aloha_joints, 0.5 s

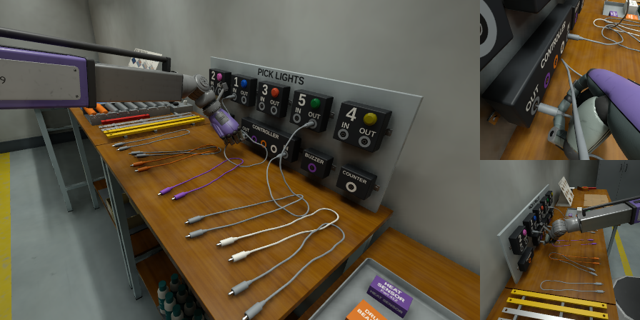R joints -15 81 228 -39 -68 134, 839 99 48, 54 12 -83, -7 -98 -19, 0, tips 17 37 104, 20 56 103, 6 35 84, -9 31 77, -18 32 68. Torso joints 693. Base. Camera 287 -509 390, 61 65 -46, 75 -66 6
[-0.268, 1.408, 0.228, -0.673, -1.187, 2.336, 0.00, 0.017, 0.037, 0.104, 0.020, 0.056, 0.103, 0.006, 0.035, 0.084, -0.009, 0.031, 0.077, -0.018, 0.032, 0.068, 0.693, 0.000, 0.000, 0.000]

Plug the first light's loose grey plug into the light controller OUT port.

[-0.267, 1.409, 0.228, -0.673, -1.188, 2.336, 0.01, 0.021, 0.066, 0.081, 0.025, 0.033, 0.081, 0.007, 0.032, 0.077, -0.009, 0.029, 0.070, -0.016, 0.030, 0.060, 0.693, 0.000, 0.000, 0.000]
